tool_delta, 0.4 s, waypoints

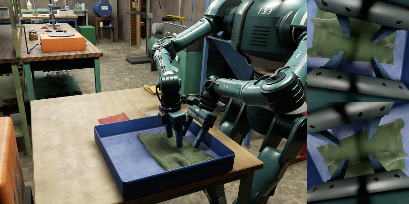R 81 478 852, 12 99 6, 40 1 -92, 63. L 138 489 879, -40 90 -17, -38 0 92, 84. Base. Camera 518, 1 37 93, 100 -2 0

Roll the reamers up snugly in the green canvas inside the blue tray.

R500500501500500500500 L499500502500500500500 B500500500
